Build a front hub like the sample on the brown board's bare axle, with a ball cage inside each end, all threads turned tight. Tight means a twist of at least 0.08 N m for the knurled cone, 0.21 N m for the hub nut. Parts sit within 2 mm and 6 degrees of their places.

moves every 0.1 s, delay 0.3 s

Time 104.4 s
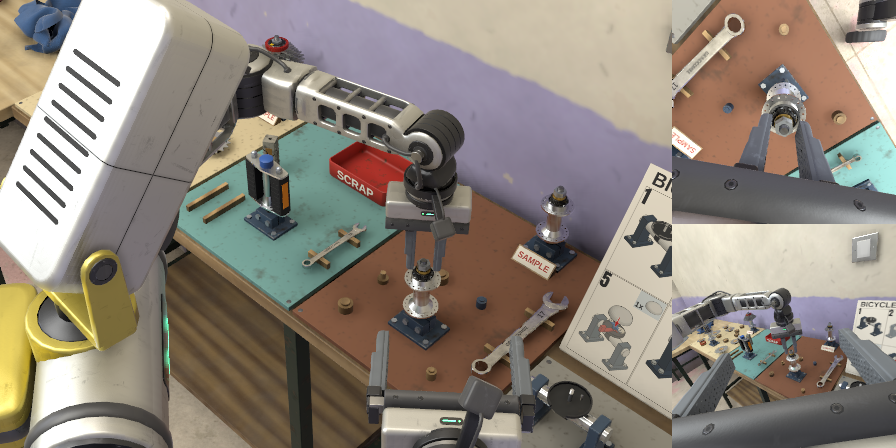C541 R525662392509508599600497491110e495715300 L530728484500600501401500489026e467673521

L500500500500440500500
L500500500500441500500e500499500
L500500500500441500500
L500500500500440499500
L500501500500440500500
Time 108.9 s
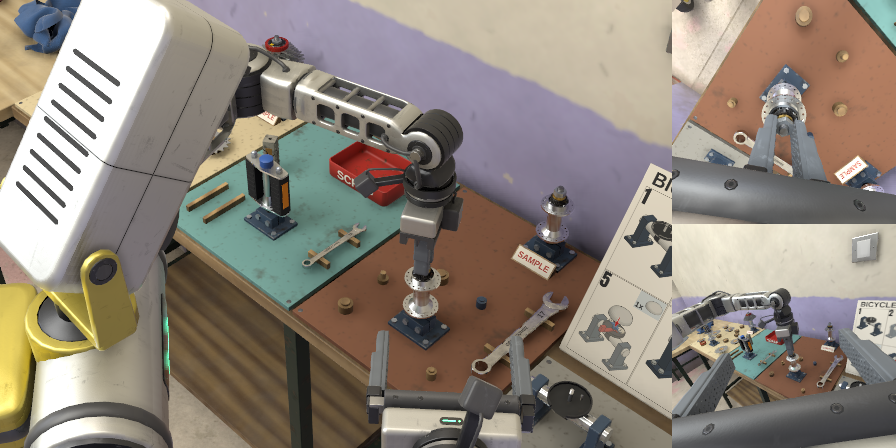C541 R525662392509508599600497491110e495715300 L530728484500600500522500598016e467674521

L500500500500440500500
L500500500500440500500
L500500500500440500500e499497500
L500500500500441500500
L500499500500441500500
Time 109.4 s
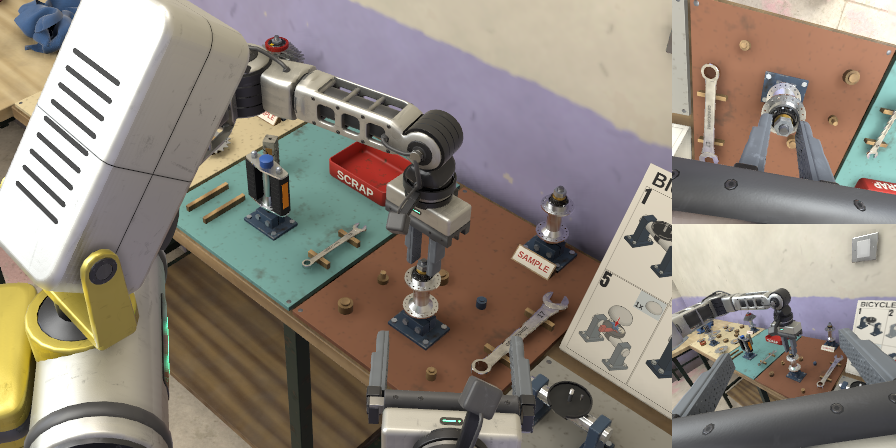C541 R525662392509508599600497491110e495715300 L530728484500600500422500563026e467674521

L500500500500440500500
L500500500500440500500
L500500500500441500500
L500500500500441500500e499496500
L500500500500440500500
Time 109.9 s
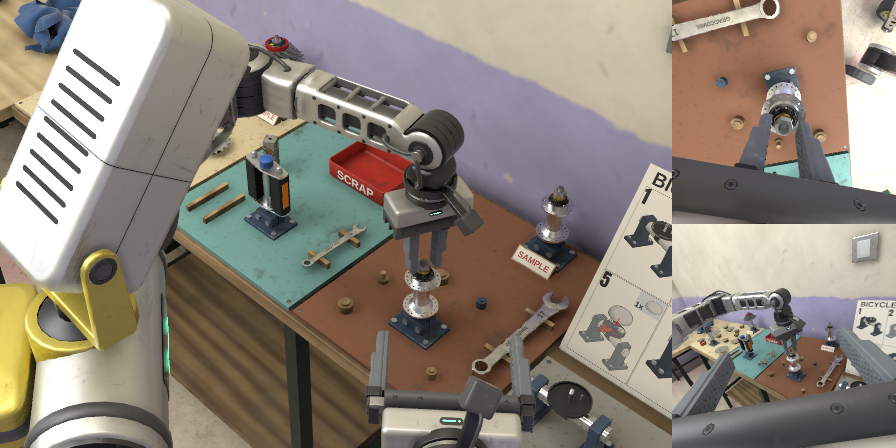C541 R525662392509508599600497491110e495715300 L530728484500600500410500457026e468673520

L500500500500440499500
L500501500500441500500
L500500500500441500500
L500500500500440500500
L500500500500440500500
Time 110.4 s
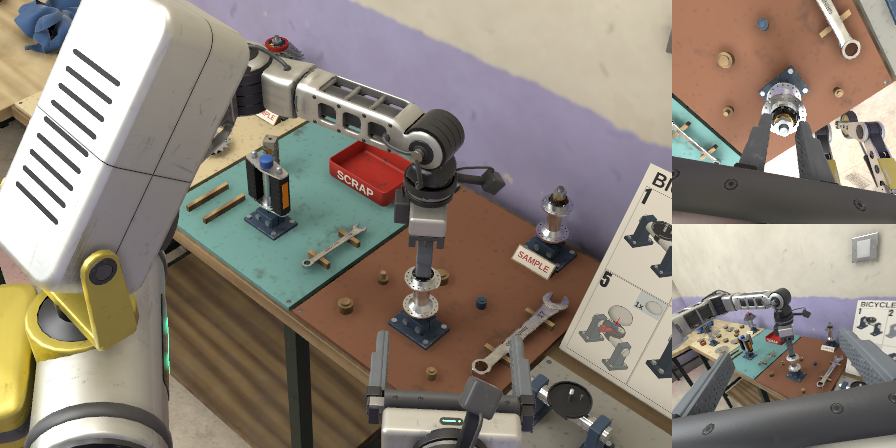C541 R525662392509508599600497491110e495715300 L530728484500600500511500401026e467673521

L500500500500441500500e501497499
L500500500500441500500
L500499500500441500500
L500500500500449500482
L500500500500490500500
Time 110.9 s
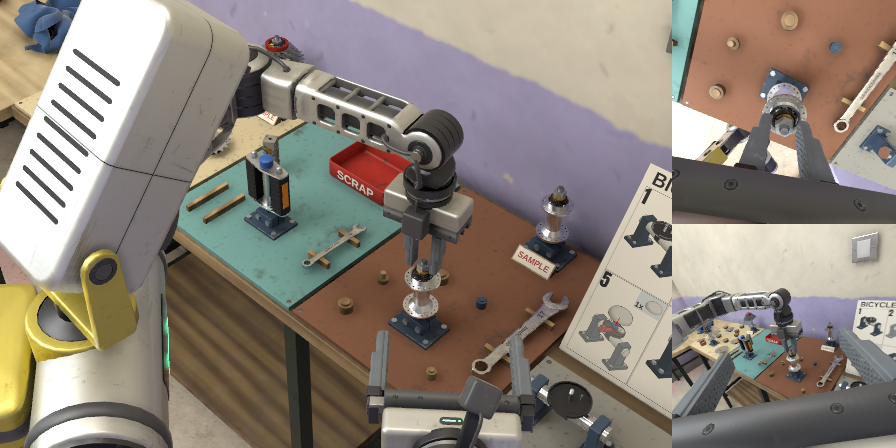C541 R525662392509508599600497491110e495715300 L530728484500600500594500467026e467673521

L500500500500535500500
L500500500500555500500e501497499
L500500500500559501500
L500500500500560500500
L500500500500560500500
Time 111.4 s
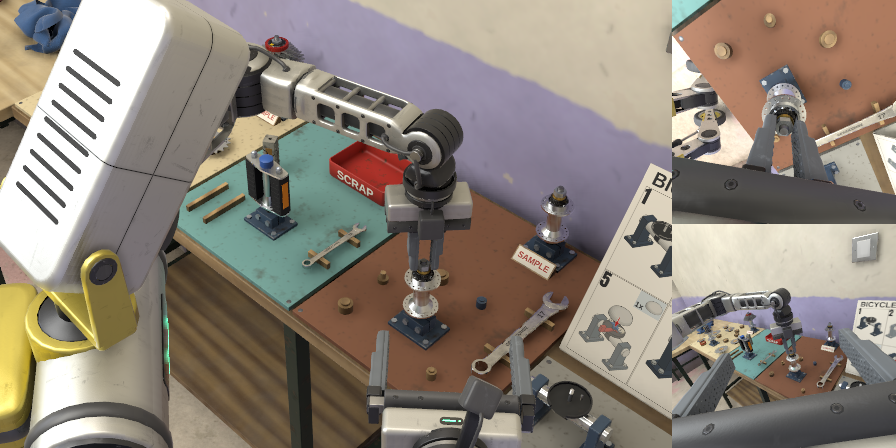C541 R525662392509508599600497491110e495715300 L530728484500600500600500494018e467673521

L500500500500559500500
L500500500501559500500
L500500500501560500500
L500500500500560500500e501497499
L500500500500559500500
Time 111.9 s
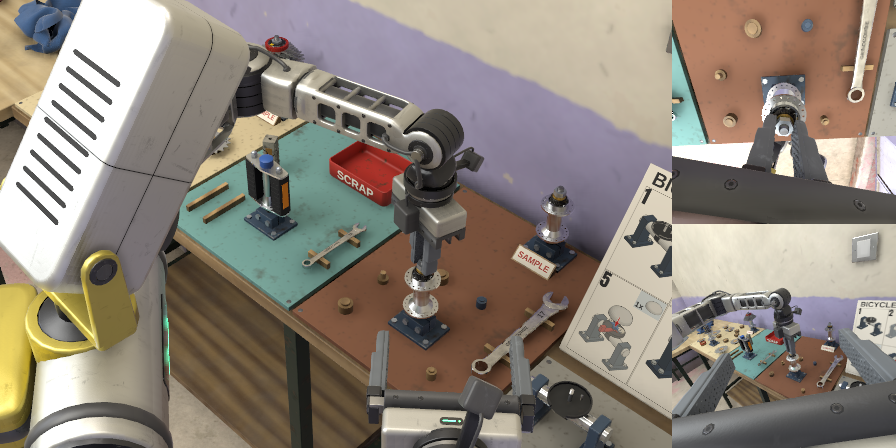C541 R525662392509508599600497491110e495715300 L530728484500600500528500404018e467674521

L500500500500559500500
L500500500501560500500
L500500500501560500500
L500500500500559500500
L500500500500559500500e499498500
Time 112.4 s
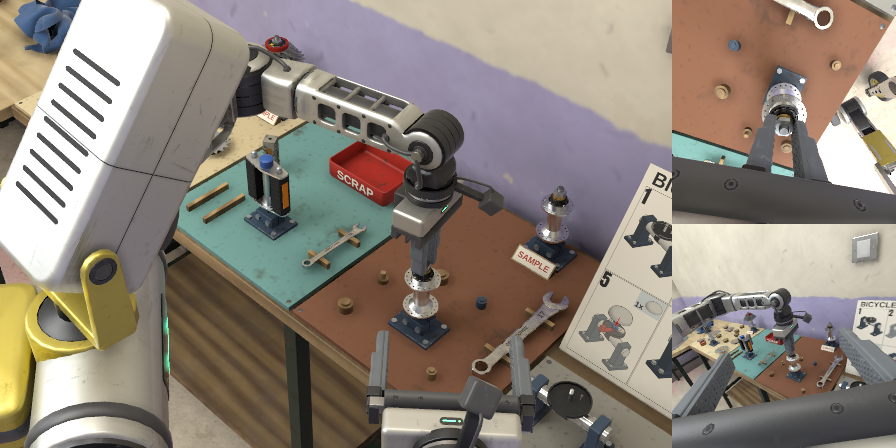C541 R525662392509508599600497491110e495715300 L530728484500600500426500433018e468674520

L500500500500560500500
L500500500500560500500
L500500500500559500500
L500500500500559500500
L500500500500560500500e501498499
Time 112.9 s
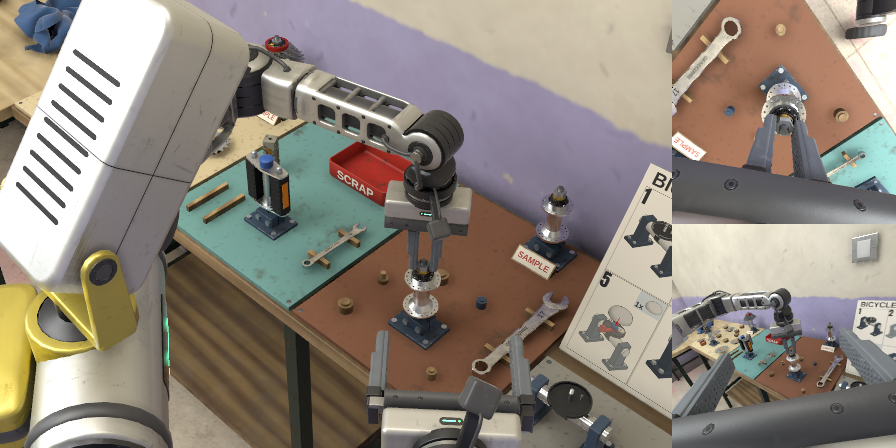C541 R525662392509508599600497491110e495715300 L530728484500600500404500528018e467673521

L500500500500560500500
L500500500500560500500
L500500500500556500500
L500500500500535500500
L500500500500513500500
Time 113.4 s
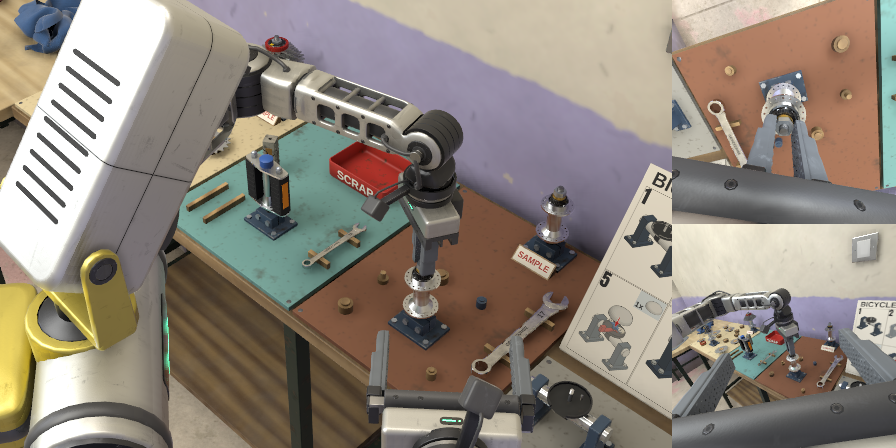C541 R525662392509508599600497491110e495715300 L530728484500600500483500599017e467674521

hold
hold
L500500500500500500510
hold
hold
